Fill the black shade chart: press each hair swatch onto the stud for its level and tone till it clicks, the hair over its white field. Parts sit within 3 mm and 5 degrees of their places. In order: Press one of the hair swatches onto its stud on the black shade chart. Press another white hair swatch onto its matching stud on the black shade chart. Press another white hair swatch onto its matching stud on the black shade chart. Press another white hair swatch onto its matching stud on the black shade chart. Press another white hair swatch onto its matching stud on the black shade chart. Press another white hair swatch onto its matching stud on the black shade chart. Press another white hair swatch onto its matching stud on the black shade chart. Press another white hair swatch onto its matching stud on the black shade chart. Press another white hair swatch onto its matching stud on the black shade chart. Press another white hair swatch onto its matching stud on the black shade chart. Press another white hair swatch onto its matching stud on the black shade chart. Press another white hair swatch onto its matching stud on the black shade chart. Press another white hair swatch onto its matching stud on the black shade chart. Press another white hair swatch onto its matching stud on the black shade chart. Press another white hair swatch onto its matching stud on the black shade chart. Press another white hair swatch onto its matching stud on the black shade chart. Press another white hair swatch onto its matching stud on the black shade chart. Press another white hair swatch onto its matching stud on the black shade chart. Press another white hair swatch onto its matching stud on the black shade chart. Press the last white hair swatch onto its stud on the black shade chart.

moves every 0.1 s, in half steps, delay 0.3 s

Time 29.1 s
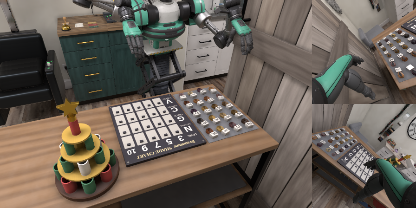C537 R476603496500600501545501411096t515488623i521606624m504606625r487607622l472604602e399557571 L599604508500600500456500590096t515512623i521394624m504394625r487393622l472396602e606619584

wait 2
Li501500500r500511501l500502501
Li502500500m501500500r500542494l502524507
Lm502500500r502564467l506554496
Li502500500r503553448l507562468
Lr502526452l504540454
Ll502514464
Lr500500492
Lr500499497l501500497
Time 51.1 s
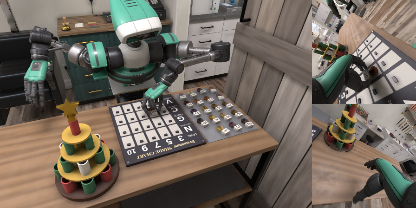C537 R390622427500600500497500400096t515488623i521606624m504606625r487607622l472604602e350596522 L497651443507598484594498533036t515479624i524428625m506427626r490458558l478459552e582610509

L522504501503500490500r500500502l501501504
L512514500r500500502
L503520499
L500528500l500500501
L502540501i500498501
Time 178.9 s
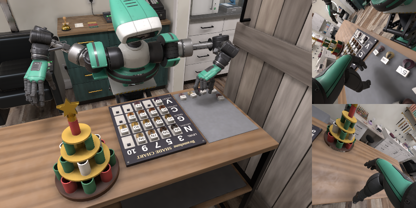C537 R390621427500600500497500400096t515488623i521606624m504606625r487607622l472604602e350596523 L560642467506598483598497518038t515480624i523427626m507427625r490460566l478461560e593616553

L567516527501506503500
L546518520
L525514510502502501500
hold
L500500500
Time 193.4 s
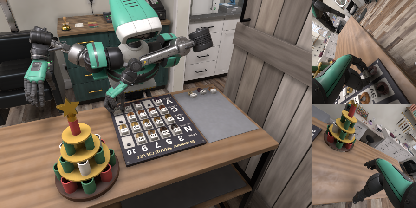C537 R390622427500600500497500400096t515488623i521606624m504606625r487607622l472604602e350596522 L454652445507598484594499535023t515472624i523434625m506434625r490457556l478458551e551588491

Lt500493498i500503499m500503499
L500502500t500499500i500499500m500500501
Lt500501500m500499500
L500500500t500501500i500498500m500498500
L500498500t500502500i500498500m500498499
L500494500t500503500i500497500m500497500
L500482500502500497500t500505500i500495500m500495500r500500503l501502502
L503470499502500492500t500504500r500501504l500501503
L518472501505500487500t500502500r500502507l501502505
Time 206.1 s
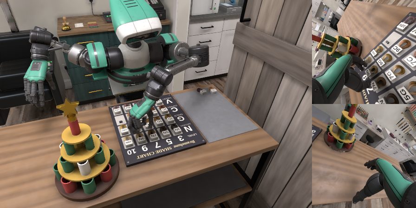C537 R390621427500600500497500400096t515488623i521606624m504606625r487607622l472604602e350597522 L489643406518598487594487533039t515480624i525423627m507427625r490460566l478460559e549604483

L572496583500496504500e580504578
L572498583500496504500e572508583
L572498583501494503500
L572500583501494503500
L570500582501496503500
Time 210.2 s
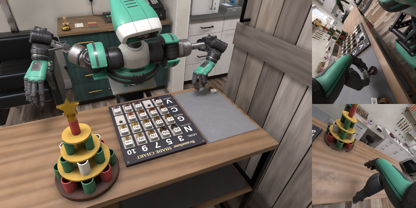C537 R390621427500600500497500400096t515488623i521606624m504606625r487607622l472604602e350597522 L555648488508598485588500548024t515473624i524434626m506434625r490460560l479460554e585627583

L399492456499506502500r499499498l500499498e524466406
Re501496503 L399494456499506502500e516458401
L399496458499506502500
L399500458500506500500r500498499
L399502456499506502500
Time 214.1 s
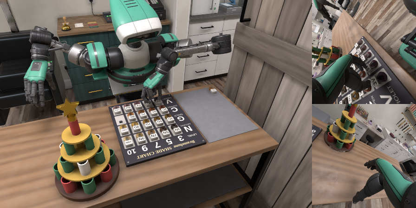C537 R390622427500600500497500400096t515488623i521606624m504606625r487607622l472604602e350596523 L497648460518598487594487533037t515480624i524427626m506428625r490459564l478460557e583602515

L506538501i501496501r500501501
Li501494502
Li502492502
Li502491503
L511526502i503490503
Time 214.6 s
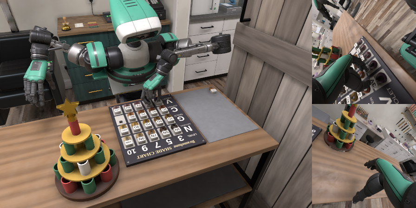C537 R390621427500600500496500400096t515488623i521606624m504606625r487607622l472604602e350596523 L496650459516598486594489533034t515480624i522432623m506428625r490459566l478461559e583602516

L509502501i503490504
L512476503i503489504
L535464515502502497500
L565460528498504499500i500499500e529508565
L588472539499506502500i499505499e539522592
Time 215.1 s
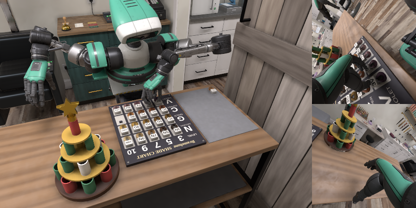C537 R390622427500600500497500400096t515488623i521606624m504606625r487607622l472604602e350596523 L497650460516598487594489533036t515480624i523429624m506428625r490460566l478461560e584603516

L601484545500506504500i498506499e538538607
L608492546500506504500e530544612
L609498544500506504500i499502499e518548609
L609496544500508504500e506538605
L608502546501508503500
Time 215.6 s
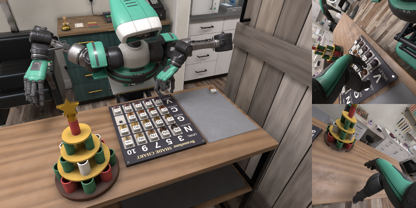C537 R390621427500600500497500400096t515488623i521606624m504606625r487607622l472604602e350596523 L514642467515598486595490530038t515480624i524425626m506428625r490460566l478461560e591607534

L608502546501508503500
L609504544500506504500
L609506544500506504500
L609508544500508504500
L604512544500508504500
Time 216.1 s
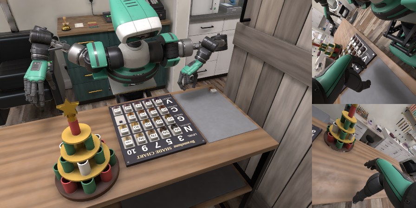C537 R390621427500600500497500400096t515488623i521606624m504606625r487607622l472604602e350596523 L542642479510598484597494523037t515480624i523427625m506428625r490460566l478461560e592618561

L597516540501506503500e490516533
L576518532501506503500e492514521
L554520522e496510514
L530514512500502500500e497504505
hold
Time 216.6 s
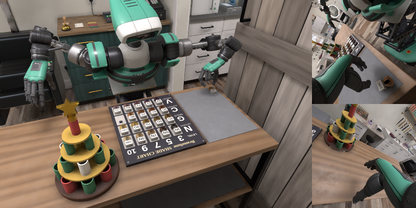C537 R390621427500600500497500400096t515488623i521606624m504606625r487607622l472604602e350596523 L569644490503598482599500517037t515480624i523427625m506428625r490460566l478461560e588624577

hold
hold
hold
L500520500502500501500
L497540501t500497500i500502500m500502500
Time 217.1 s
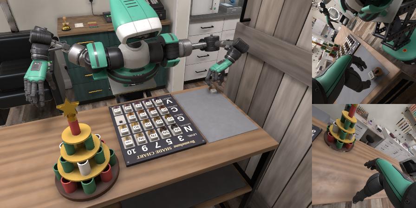C537 R390621427500600500497500400096t515488623i521606624m504606625r487607622l472604602e350596523 L577647493502598482599501515037t515480624i523427625m506428625r490460566l478461560e587625579

L499544502t500495500i500507500m500505500
L499534502
L500518500t500495500i500504500m500505500
L500506500t500496500i500504500m500505500
Lt500496500
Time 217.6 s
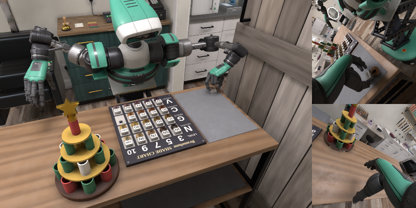C537 R390622427500600500497500400096t515488623i521606624m504606625r487607622l472604602e350596523 L576654493502598483599501515033t515478624i523429625m506429625r490460566l478461560e586625580

Lt500498500i500501500m500501500r500500499
Lt500493498i500502499m500502499r500500497l501500498
Lt500491498
L500498500t501490497i499505499m500505498r500500497l501500497
L500482500t501491498r500500497
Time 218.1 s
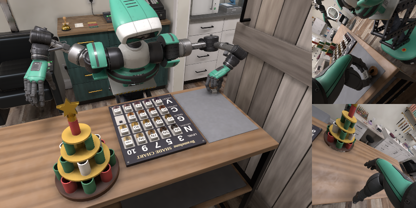C537 R390622427500600500497500400096t515488623i521606624m504606625r487607622l472604602e350596523 L576656493502598483599501515025t515475625i524434625m506434626r490460566l478461560e586626580

L495466497r500500497l500500498
L471464486500498500500r500500497l500500498
L444470470r500500497l500500498
L419476456500496500500
L405482448500496500500i500505499r500499497l500499498
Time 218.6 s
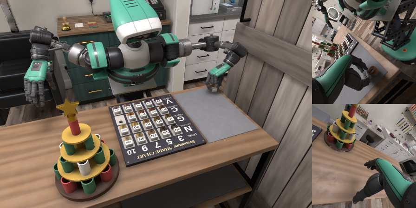C537 R390621427500600500497500400096t515488623i521606624m504606625r487607622l472604602e350596523 L576651492502598483599501515024t515473624i523434625m506434625r490460561l479460556e587625580

L400488445500496500500
L398490444500496500500
L398490444499494502500r499499499l500499498
L397492446e514470423
L397494446497496501500e508466414
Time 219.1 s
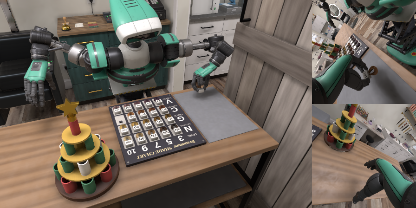C537 R390622427500600500497500400096t515488623i521606624m504606625r487607622l472604602e350596523 L553647480503599484598500518024t515473624i524434625m506434625r490460558l479459553e591622569

L397494446497494501500r500498499e501464410
L398498444e493468404
L399496442497496501500e484466399
L398498444497494501500e476466398
L397500446499494502500e467466398
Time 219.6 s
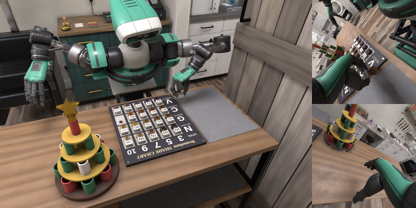C537 R390622427500600500497500400096t515488623i521606624m504606625r487607622l472604602e350596523 L526645466504599484597500523024t515473624i524434625m506434625r490458556l478459551e593614547

L398498444499496502500e457466399
L398500444497496501500e449468404
L398502444497494501500e438470407
L398504444497494501500e429472411
L399506442497494501500e425478418
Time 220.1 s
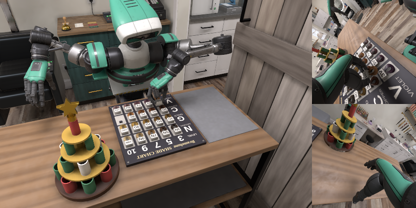C537 R390622427500600500497500400096t515488623i521606624m504606625r487607622l472604602e350596523 L499645451504599484596500527024t515473624i524434625m506434625r490457556l478459551e586605519

L401508443e418482423
L407512449499496502500e418486434
L418514455499494502500
L439520465
L459522474497496501500
